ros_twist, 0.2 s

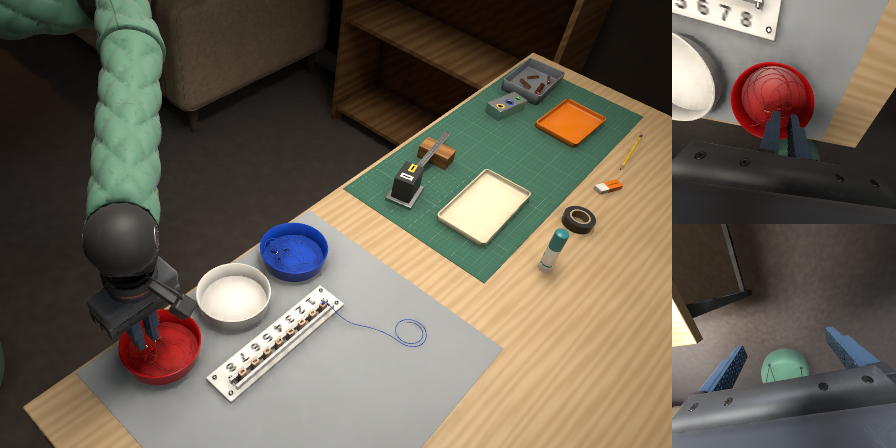R 831 -179 151, 0 0 -100, 0 -100 0, 110. L 882 243 58, 0 0 -100, -8 -100 0, 12. Camera 1343 -24 819, -37 60 -71, 80 60 9

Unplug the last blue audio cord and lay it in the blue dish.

right_twist: {linear: {x: 0.000, y: -0.001, z: 0.000}, angular: {x: 0.00, y: 0.00, z: 0.00}}
right_gripper: {position: 0.110}
left_twist: {linear: {x: 0.088, y: 0.130, z: 0.076}, angular: {x: 0.00, y: 0.00, z: 0.00}}
left_gripper: {position: 0.011}
